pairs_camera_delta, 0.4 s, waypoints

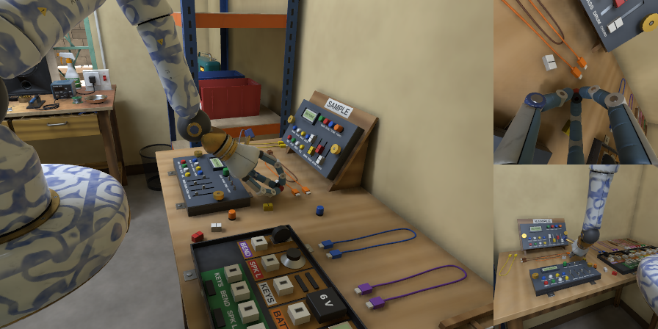R 73 52 791, 75 55 36, 42 2 -91, 11, tips 0 -12 146, 13 7 147, -11 7 146. Base. Camera 426, 1 -90 -43

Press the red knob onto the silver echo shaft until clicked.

position x=+37 y=+25 z=-30 rotation rx=+0.8 ry=-3.8 rz=-3.8 grip=-11 thumb thumb_x=+0 thumb_y=+10 thumb_z=-4 index index_x=-14 index_y=-8 index_z=-8 middle middle_x=+12 middle_y=-6 middle_z=-6 | base forward=+0 left=+0 turn_left=+0.0
